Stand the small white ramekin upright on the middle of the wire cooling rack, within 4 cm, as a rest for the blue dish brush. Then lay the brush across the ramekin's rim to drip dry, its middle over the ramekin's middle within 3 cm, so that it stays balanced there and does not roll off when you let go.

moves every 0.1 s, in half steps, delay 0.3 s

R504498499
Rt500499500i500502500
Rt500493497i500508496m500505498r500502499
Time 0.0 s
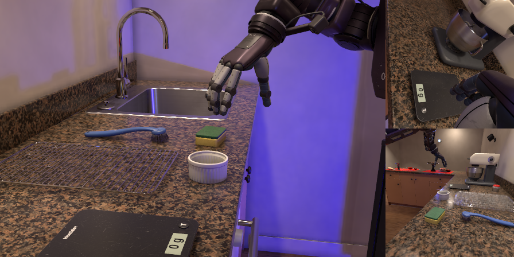C516 R521540423500600500417500444081t512489603i518589604m503590605r489590602l476588586e532480502

Rt499487493i500512493m500512493r500508496l500504497
Rt500483489i500517489m500514491r500512493l499510493
Rt499486489i500516487m500513490r500518488l498515486
Ri500512490m500510492r500513490l498513488
Rm500507495r500508493
Rm500504497
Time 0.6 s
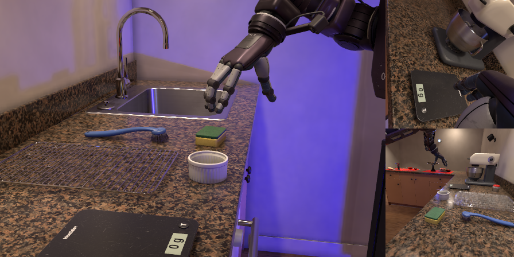C516 R521540423500600500417500444081t512475595i518601598m503602598r489600597l476593582e532480502

Rt501499499l499503496
R501502508
R501508520498504498500
R497514541494508497500
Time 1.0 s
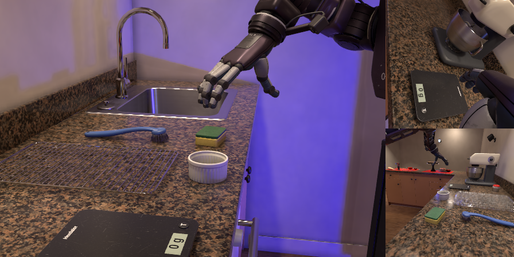C516 R521540423500600500417500444081t511469590i518610590m503611591r489611588l474603572e532480502

R494522563490510497500
R492528582487512496500
R492532592487514494500
R490534596487514494500
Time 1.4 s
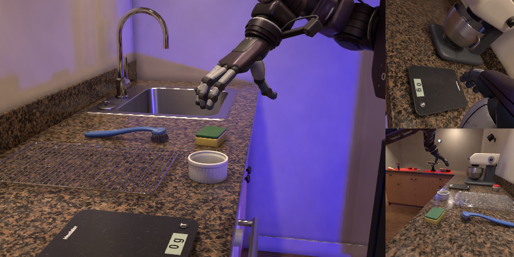C516 R520543431502600496415499448081t512469589i518610590m503611591r489611588l474604572e530482511

R490534596487514494500
R492534596489516493500e511536603
R492534596487516494500
R490534596487514496500
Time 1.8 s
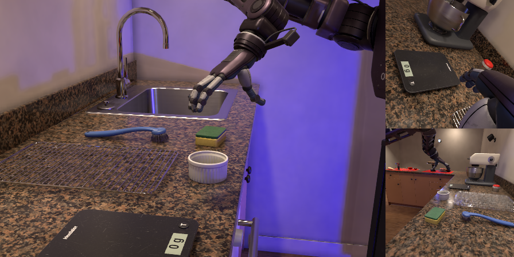C516 R517550450505599485410498457081t512469589i518610590m503611591r489611588l474604571e528490532

R490536596487514494500e541570614
R491532590489514493500e550568607
R490530584489514495500e556556590
R494524565492510497500
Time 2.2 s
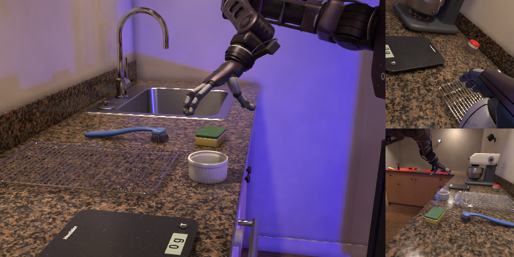C516 R515558470507596475406499467081t512469589i518610590m503611591r489611588l474604571e534501556

R496518545494508497500
R497510525
hold
hold
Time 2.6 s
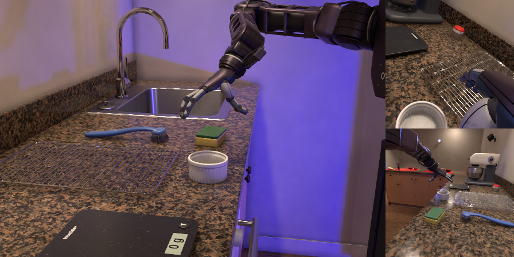C516 R513563485508594467403499475081t512469589i518610590m503611591r489611588l474604571e544510571

hold
hold
hold
R503498496
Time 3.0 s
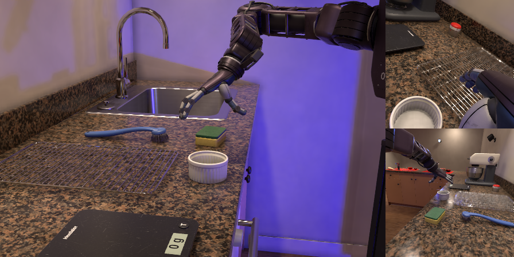C516 R513563486508594467403500476081t512469589i518610590m503611591r489611588l474604571e545511572

hold
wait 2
R497510488t500504503i500493505m500495504r500495504l502495505
R489522477t500504504
R483542462t500504504i500494505m500495504r500495504
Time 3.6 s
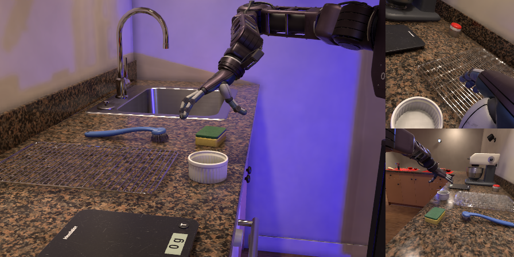C516 R513563486508594467403500476081t512469589i518610590m503611591r489611588l474604571e545511572

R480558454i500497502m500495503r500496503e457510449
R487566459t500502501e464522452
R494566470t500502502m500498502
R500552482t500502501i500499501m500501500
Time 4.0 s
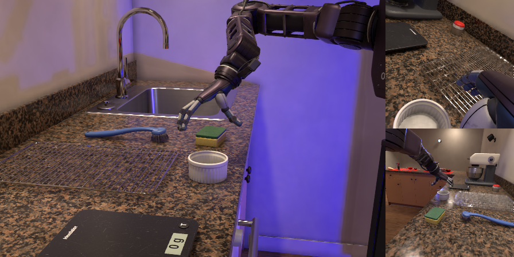C516 R510571479508594467403500475081t512473594i518603596m503605596r489605593l477598578e538511564

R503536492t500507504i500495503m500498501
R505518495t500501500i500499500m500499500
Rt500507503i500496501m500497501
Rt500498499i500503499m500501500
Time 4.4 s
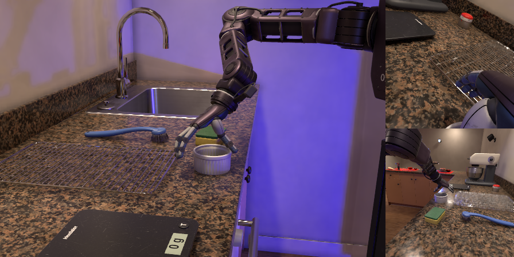C516 R509583475508594467403500475081t512477596i517601597m503603597r489603594l477598578e534515557

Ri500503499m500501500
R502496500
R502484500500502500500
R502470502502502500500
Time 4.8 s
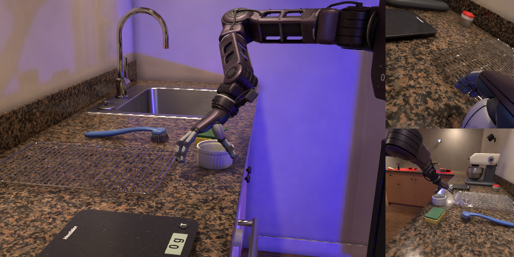C516 R509584475508594467403500476081t512478596i518601597m503602597r489603594l476598578e534515557

R506454519504504499500
R514448545506506501500
R521466572506506501500
R525492588506506501500
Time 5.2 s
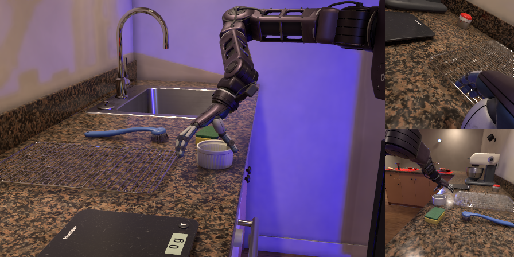C516 R509578476508594468403500477081t512477596i518602596m503602597r489603594l476598578e535513559

R521524574506506501500
R514546547506506501500
R506548519506504499500
R502538504504502499500
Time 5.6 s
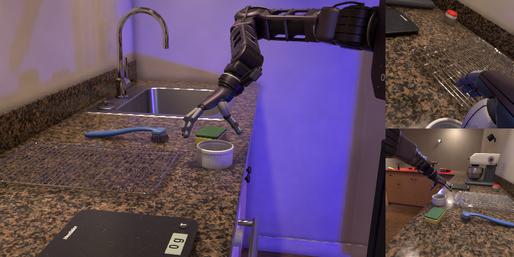C516 R513576493505596472402500482081t512477596i518602596m503602597r489603594l476598578e546515573

R502520498
R502506498
hold
hold
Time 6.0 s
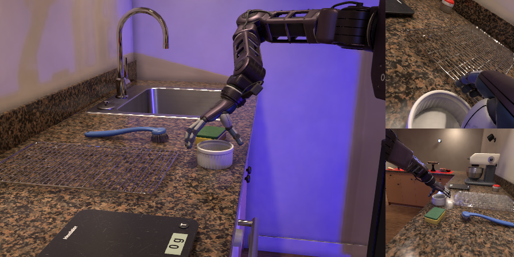C516 R514584495505596474401500484081t512477596i518602596m503602597r489603594l476598578e546517573

Rt500502502i500494504m500494504r500495504l500494505
Rt500512507i500488508m500488508r500488507l500489508
Ri500488507m500488507r500488507l500490508
Rt500510505i500485505m500487504r500488505l500493504
Rt500510503i500487503m500487501r500489502l500496502
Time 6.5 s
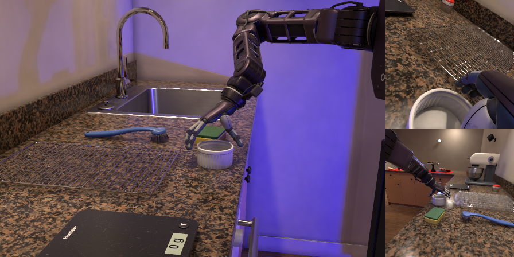C516 R514584495505596474401500484081t512478597i518599598m503600600r489601596l477594581e546517573

Rt500506502i500498501m500501500r500494501l500499501
Rt501517504i500497501m500503500
Rt501526505i499493502m500500501
Rt501526504i499488503m500496500
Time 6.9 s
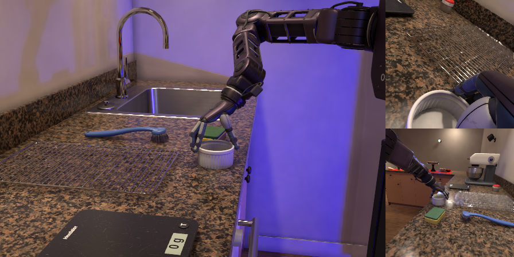C516 R514583495504596474401500484081t512486602i518587605m503584605r490585602l477584588e546517573

Rt501526504i499482504m500491501r500497500l500497502
R498498498r500496500
R500486498r500497500
R499468496t500527504
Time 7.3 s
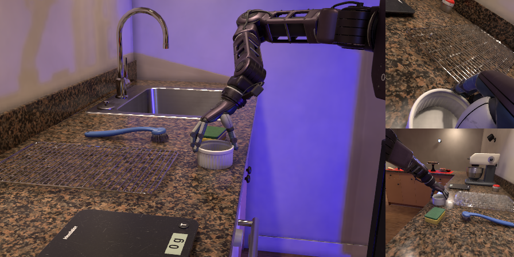C516 R514583495505596474401500484081t512491603i518589604m503588605r489584602l477584588e546517573

R493440495500504500500
R479420495500506502500
R453424492500512502500
R426440487500518500500
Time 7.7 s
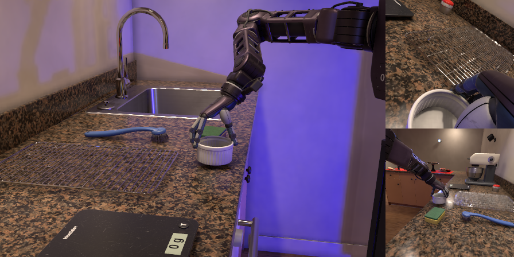C516 R513577495505596474401501485081t512490603i518588604m503587606r489583602l477580590e547516574

R405460482500522500500
R397474481500522500500t500526504i499484503r501497501
R397486481500522502500
R397492483502524502500e458480441
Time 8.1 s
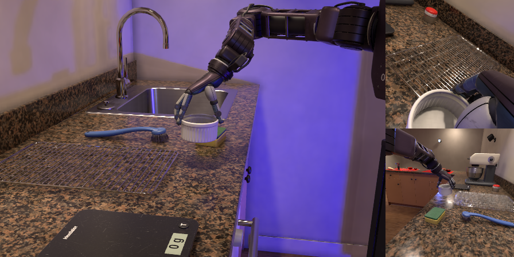C516 R499564493501596474400501497081t512490603i518588604m503587606r489583602l477580590e543512569

R395496483502524502500
R395496483500524502500
R397498483500522502500
R395496483501524504500
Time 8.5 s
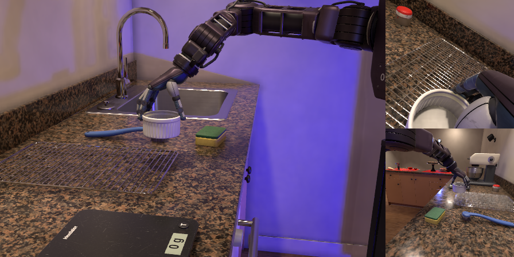C516 R476562489498597474401501513081t512490603i517588604m503587606r490583603l477580590e533508556

R395502483501524504500
R399512483501522504500
R414530487502522502500
R434544490502520502500
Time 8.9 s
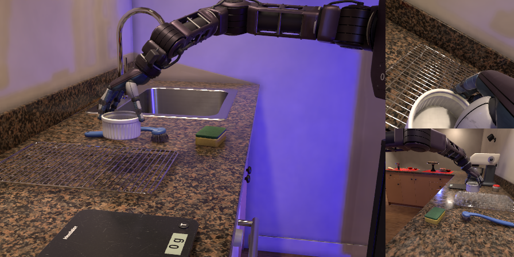C516 R454563486493597475404501529081t512490603i517588604m503587606r490583603l477580590e526509539

R465546494501516504500
R490538499501510504500
R502520504
hold
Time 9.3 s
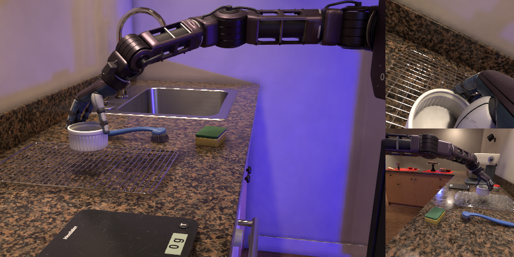C516 R440570483491597476409501541081t512490603i517588604m503587606r490583603l477580590e523514522

R504500499500502502500
hold
hold
hold
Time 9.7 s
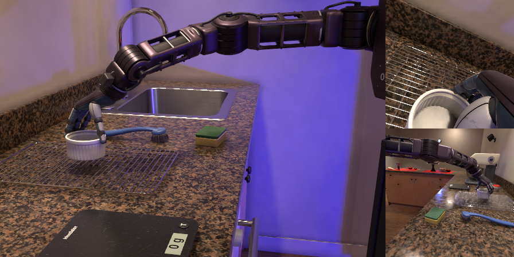C516 R439574483489597477410500544081t512490603i517588604m503587606r490583603l477580590e523518518

hold
R504494501
R506494503
hold
hold
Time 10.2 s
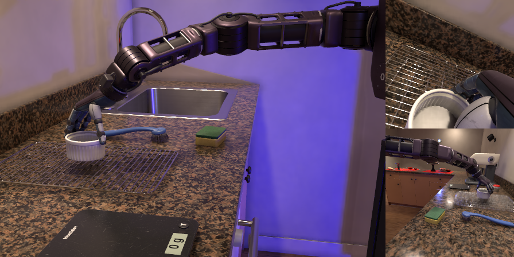C516 R439574483488597477410500544081t512490603i517588604m503587606r490583603l477580590e523518518

hold
R504504498
R504512499t500525504r500498500
R504518499
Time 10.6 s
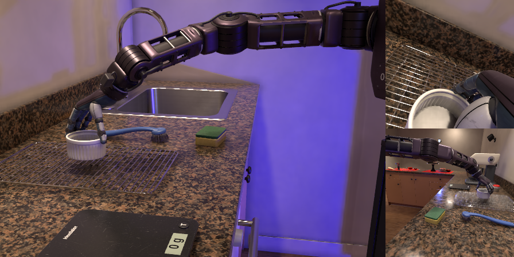C516 R439574484488597477410500544081t512490603i517588604m503587606r490583603l477580590e523517518

R504518499
R504514499
R504510501
hold
